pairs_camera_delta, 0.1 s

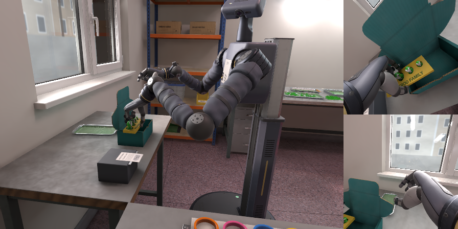R -165 -183 1255, -58 74 -34, -80 -61 3, 19, tips 15 23 124, 16 70 126, 7 44 74, -10 40 66, -21 39 60. L -176 43 1035, -4 95 30, 99 8 -13, 34, tips 15 -13 125, 14 -78 125, 6 -46 63, -10 -42 56, -22 -42 51. Base. Camera 467, 2 -95 -30

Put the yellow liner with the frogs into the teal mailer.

R: position x=+0 y=+0 z=+0 grip=-1 thumb thumb_x=+0 thumb_y=+0 thumb_z=+0 index index_x=+0 index_y=+0 index_z=+0 middle middle_x=+0 middle_y=+0 middle_z=+0 ring ring_x=+0 ring_y=+0 ring_z=+0 little little_x=+0 little_y=+0 little_z=+0 | L: position x=+6 y=-9 z=+49 rotation rx=-0.5 ry=+0.1 rz=-0.5 grip=-15 thumb thumb_x=+1 thumb_y=-25 thumb_z=-4 index index_x=+3 index_y=+24 index_z=-5 middle middle_x=+0 middle_y=+1 middle_z=+1 ring ring_x=+0 ring_y=+0 ring_z=+0 little little_x=+1 little_y=+1 little_z=+1 | base forward=+0 left=+0 turn_left=+0.0
